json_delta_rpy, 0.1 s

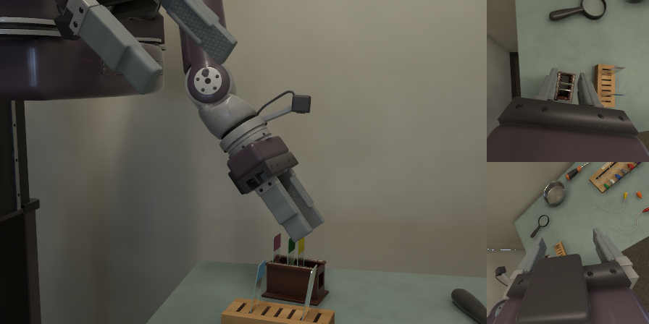R 324 -364 307, 72 -13 -69, -39 -89 -24, 94. L 408 -105 99, 59 -14 -79, -24 -97 -1, 40. Camera 470 -860 292, -19 97 -15, 98 19 0

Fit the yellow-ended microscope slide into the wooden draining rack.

{"left": {"position": {"x": -0.3, "y": 0.0, "z": -5.1}}}
